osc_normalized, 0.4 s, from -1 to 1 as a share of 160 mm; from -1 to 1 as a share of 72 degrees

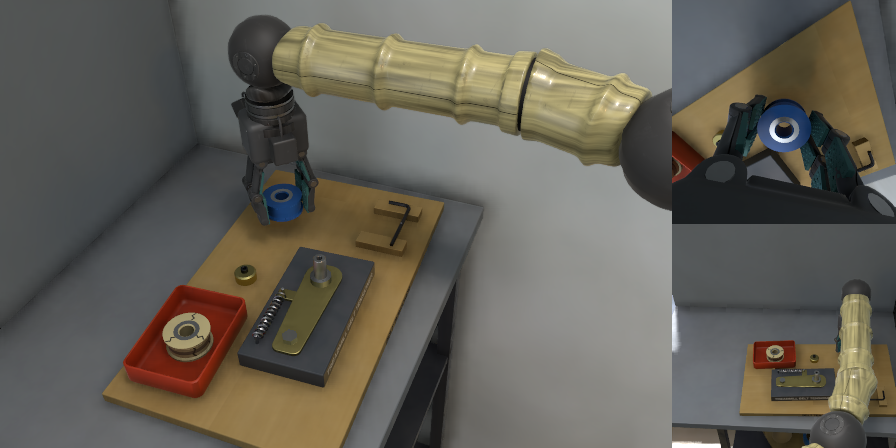R 915 237 70, 1 0 -100, 14 -99 0, 56. Camera 142 322 660, 75 -16 -64, -24 -97 -5

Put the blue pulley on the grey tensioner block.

[-0.494, -0.062, 0.260, 0.000, 0.000, 0.000, 0.11]
